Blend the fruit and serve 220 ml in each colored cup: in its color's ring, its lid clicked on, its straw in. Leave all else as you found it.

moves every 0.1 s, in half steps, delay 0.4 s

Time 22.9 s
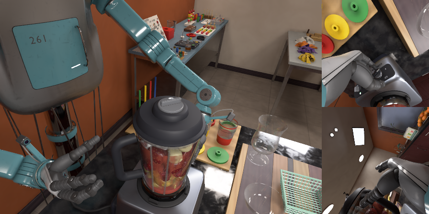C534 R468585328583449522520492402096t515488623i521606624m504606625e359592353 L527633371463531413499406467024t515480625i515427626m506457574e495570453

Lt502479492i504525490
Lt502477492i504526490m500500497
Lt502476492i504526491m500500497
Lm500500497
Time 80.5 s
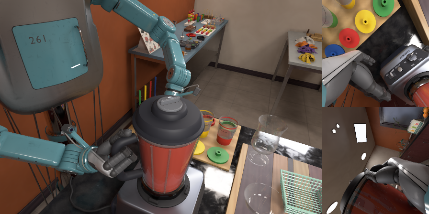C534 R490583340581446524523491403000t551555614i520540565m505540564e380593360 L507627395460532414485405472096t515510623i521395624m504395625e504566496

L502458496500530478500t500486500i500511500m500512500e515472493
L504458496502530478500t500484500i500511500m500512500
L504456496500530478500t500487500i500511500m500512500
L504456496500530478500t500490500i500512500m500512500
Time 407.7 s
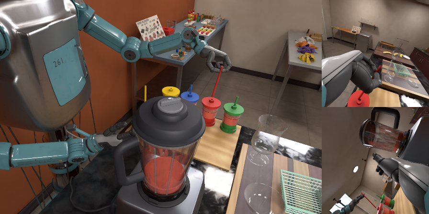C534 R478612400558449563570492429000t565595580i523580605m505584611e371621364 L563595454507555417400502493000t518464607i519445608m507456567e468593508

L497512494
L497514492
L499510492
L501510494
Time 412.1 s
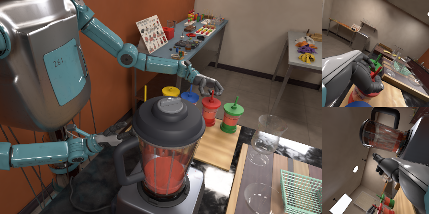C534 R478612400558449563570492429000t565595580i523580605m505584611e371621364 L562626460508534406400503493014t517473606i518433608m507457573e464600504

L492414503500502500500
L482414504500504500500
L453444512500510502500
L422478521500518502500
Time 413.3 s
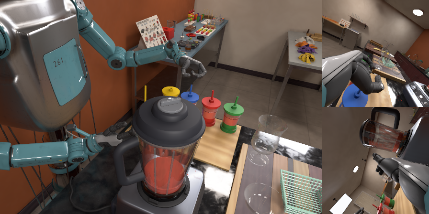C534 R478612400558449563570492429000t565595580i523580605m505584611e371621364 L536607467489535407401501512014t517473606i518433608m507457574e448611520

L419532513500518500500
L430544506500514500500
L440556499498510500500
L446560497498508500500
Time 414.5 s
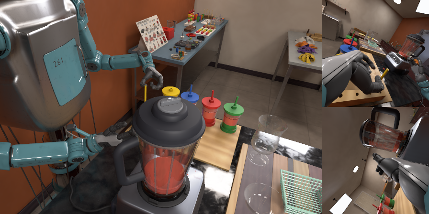C534 R478612400558449563570492429000t565595580i523580605m505584611e371621364 L490627473463536414408501540014t517473606i518433608m507457574e415619530

L485502471
L483502467
L485502469
L490502481
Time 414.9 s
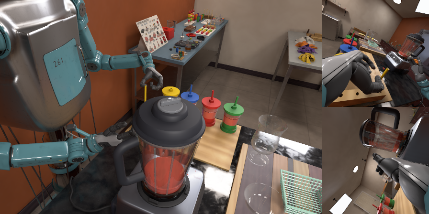C534 R478612400558449563570492429000t565595580i523580605m505584611e371621364 L490627473463536414408500540014t517473606i518433608m507457574e415619529

hold
hold
hold
Lt500495500i500505500
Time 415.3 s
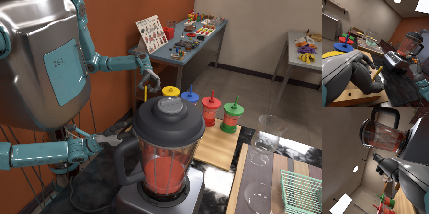C534 R478612400558449563570492429000t565595580i523580605m505584611e371621364 L487627466463536414408500540014t517473606i518433608m507457574e412620527

hold
Li500505500
Li500505500
Lt500499500i501505500
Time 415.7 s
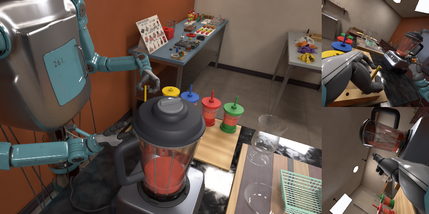C534 R478612400558449563570492429000t565595580i523580605m505584611e371621364 L487627466463536414408500540014t517473606i518433608m507457574e412620527

Lt500498500i501505500
Lt500497500i501505500
Lt500496500i500505500
Li500505500
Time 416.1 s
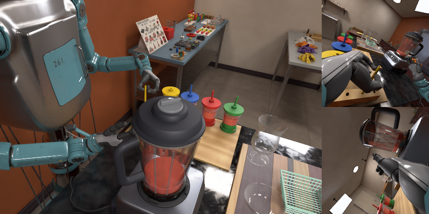C534 R478612400558449563570492429000t565595580i523580605m505584611e371621364 L487627466463536414408500540006t517469606i518438608m507457574e412620527

Lt500497500i500505500
Lt500500499i500501499
Lt501498497i501502497m500500497
hold
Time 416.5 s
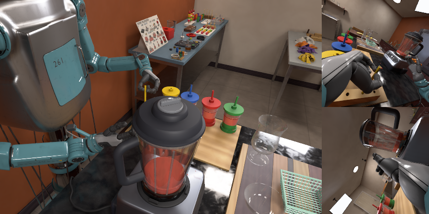C534 R478612400558449563570492429000t565595580i523580605m505584611e371621364 L487627466463536414408500540000t517466607i519445608m507457574e412620527

Lt501496498i501504498m500500497
Lm500500497
Lm500500497
Lt500497499m500500497
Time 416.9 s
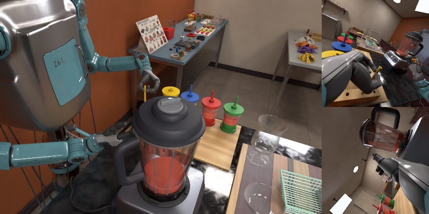C534 R478612400558449563570492429000t565595580i523580605m505584611e371621364 L487627466463536414408500540000t518466606i519446608m507457573e412620527

L500486500m500500497
L500462500
L500442500m500499498
L500432500
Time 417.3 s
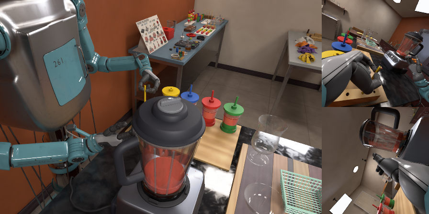C534 R478612400558449563570492429000t565595580i523580605m505584611e371621364 L487627466463536414408500540000t518465606i519447608m507457569e412620527

L508424503
L519418510
L532412517
L540410523
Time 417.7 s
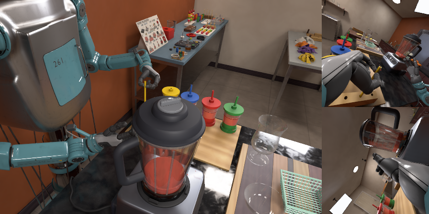C534 R478612400558449563570492429000t565595580i523580605m505584611e371621364 L487618466463536414408500540000t518465606i519447608m507456566e414619530

L551422528
L563444535
L572468540
L574490542
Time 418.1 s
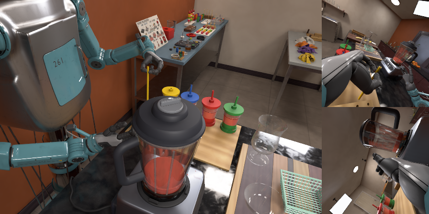C534 R478612400558449563570492429000t565595580i523580605m505584611e371621364 L492600468463536414408500540000t518465606i519447608m507456566e426615534

L570504538
L563508533
L544506522500500500500
L519502510
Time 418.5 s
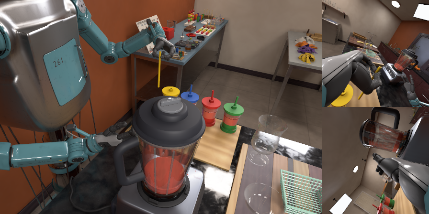C534 R478612400558449563570492429000t565595580i523580605m505584611e371621364 L505589476463536414408500540000t518465606i519447608m507456566e440607537

hold
L500500500
L500500500
hold
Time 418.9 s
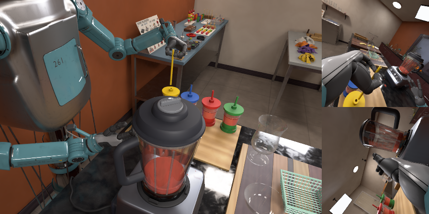C534 R478612400558449563570492429000t565595580i523580605m505584611e371621364 L517591482462535414409500540000t518465606i519447608m507456566e447603536

hold
hold
L495508486513500493500
L490514473527500488500
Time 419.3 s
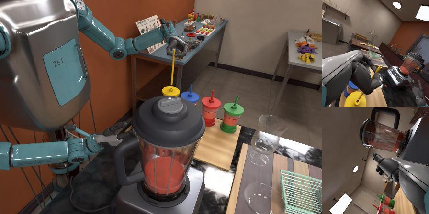C534 R478612400558449563570492429000t565595580i523580605m505584611e371621364 L517591482463536414408500540000t518465606i519447608m507456566e447603536

L487514467531500487500
L487514471527500490500
L492514481515500493500
L495512488
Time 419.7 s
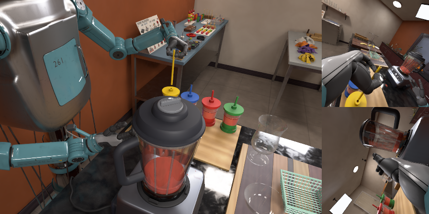C534 R478612400558449563570492429000t565595580i523580605m505584611e371621364 L516592481464543417408501540000t518465606i519447608m507456566e447603537

L497510492
L497508494
L497508494
L498508496
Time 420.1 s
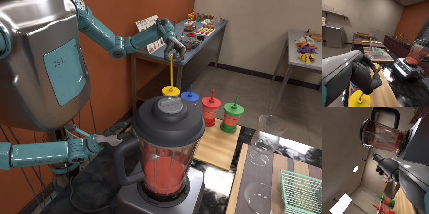C534 R478612400558449563570492429000t565595580i523580605m505584611e371621364 L514595476467557425408500540000t518465606i519447608m507456566e446603537

L503506508492500505500
L510502521483500508500
L512504527479500508500
L512506527481500510500
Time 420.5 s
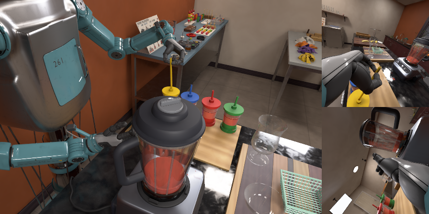C534 R478612400558449563570492429000t565595580i523580605m505584611e371621364 L514597474467557425408501540000t518465606i519447608m507456566e445604537

L508504517489500507500
L503500506
hold
hold
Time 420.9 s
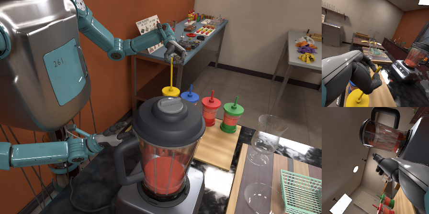C534 R478612400558449563570492429000t565595580i523580605m505584611e371621364 L515598478465548420408501540000t518465606i519447608m507456566e445605536

L505508510492500503500
L508520519486500505500
L505540514490500505500
L502558504
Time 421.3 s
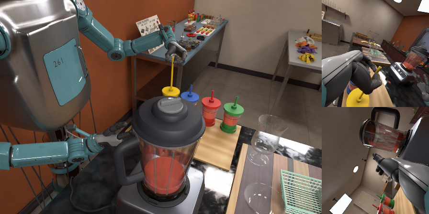C534 R478612400558449563570492429000t565595580i523580605m505584611e371621364 L516598480464543417408500540000t518465606i519447608m507456566e445605536

L500572500
L500576500
L500570500500500500500
L500562500
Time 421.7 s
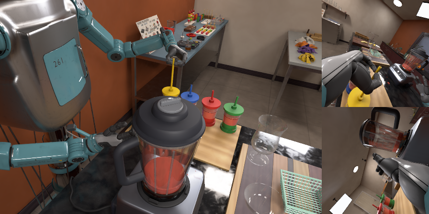C534 R478612400558449563570492429000t565595580i523580605m505584611e371621364 L517602482463536415408500540000t518465606i519447608m507456566e444606534

L500546500
L500530500
L500518500
L500510500
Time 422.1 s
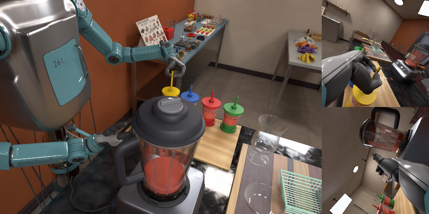C534 R478612400558449563570492429000t565595580i523580605m505584611e371621364 L517618482462536415408500540000t518465606i519447608m507456566e442609531

L500504500
hold
hold
Lt500498500m500500499
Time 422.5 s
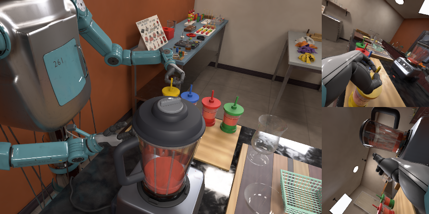C534 R478612400558449563570492429000t565595580i523580605m505584611e371621364 L517625482462536415408500540000t518465606i519447608m507456566e442610530

Lt500499500i500501499
Lt500501500i500499500m500500501
Li500498500m500500501
Lt500502500i500498500
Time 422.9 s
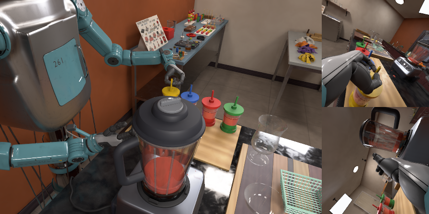C534 R478612400558449563570492429000t565595580i523580605m505584611e371621364 L517626482462536415408500540000t518465606i519447608m507456566e442610530

Lt500503501i500498500
Lt500506501i499493500m500500501
Lt499509500i498488500m500501504
Lt499506500m500500506
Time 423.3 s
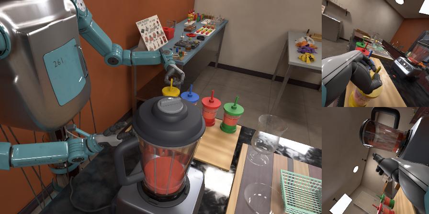C534 R478612400558449563570492429000t565595580i523580605m505584611e371621364 L517626482462536415408500540000t518466606i519445608m507456566e442610530

Lt500502500m499500506
Lt500499500
Lm500500503
hold
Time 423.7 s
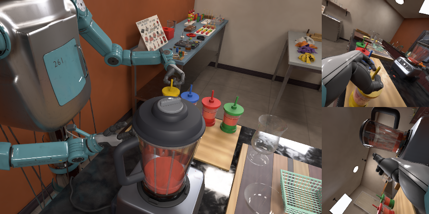C534 R478612400558449563570492429000t565595580i523580605m505584611e371621364 L517626482462536415408500540010t518472607i518439608m507456567e442610530

hold
L500468500
L500434500
L496412502
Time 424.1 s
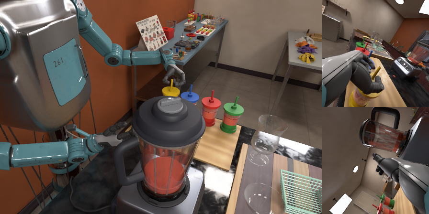C534 R478612400558449563570492429000t565595580i523580605m505584611e371621364 L517626482462536415408500540015t517474607i517432608m506456573e442610530

L489406509
L464422527
L440444548e453502538
L425458557
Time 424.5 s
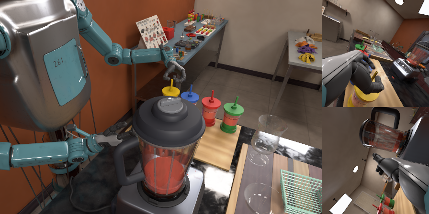C534 R478612400558449563570492429000t565595580i523580605m505584611e371621364 L517619482463536415408500540015t517474607i517432608m507456574e442609531

L427462555
L438468548
L451474538
L472486521
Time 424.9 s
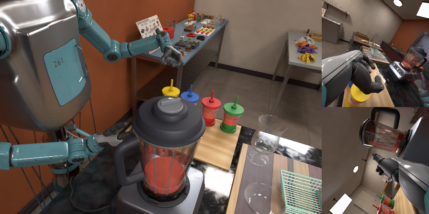C534 R478612400558449563570492429000t565595580i523580605m505584611e371621364 L508601489463536415408500540015t517474607i517432608m507456574e434608541

hold
hold
hold
hold
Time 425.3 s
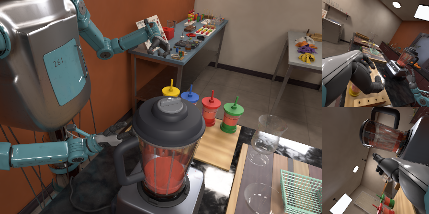C534 R478612400558449563570492429000t565595580i523580605m505584611e371621364 L495595499463536414408500540015t517474607i517432608m507456574e425607546

hold
hold
hold
hold
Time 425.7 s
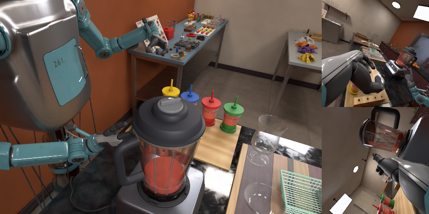C534 R478612400558449563570492429000t565595580i523580605m505584611e371621364 L495595499463536415408500540015t517474607i517432608m507456574e425607546

hold
hold
hold
hold
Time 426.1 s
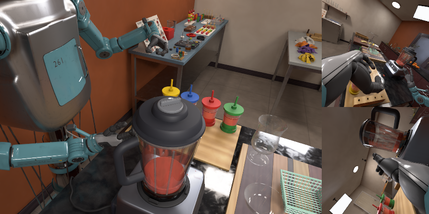C534 R478612400558449563570492429000t565595580i523580605m505584611e371621364 L495595499462536415408500540015t517474607i517432608m507456574e425607546

hold
hold
hold
hold
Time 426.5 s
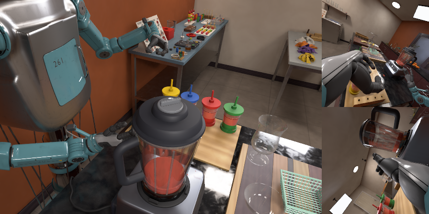C534 R478612400558449563570492429000t565595580i523580605m505584611e371621364 L495595499462536415408500540015t517474607i517432608m507456574e425607546

hold
hold
hold
hold
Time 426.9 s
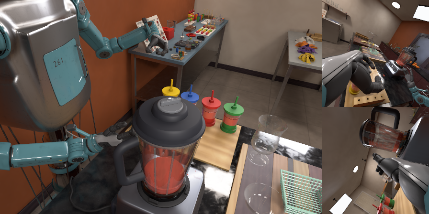C534 R478612400558449563570492429000t565595580i523580605m505584611e371621364 L495595499462536415408500540015t517474607i517432608m507456574e425607546

done
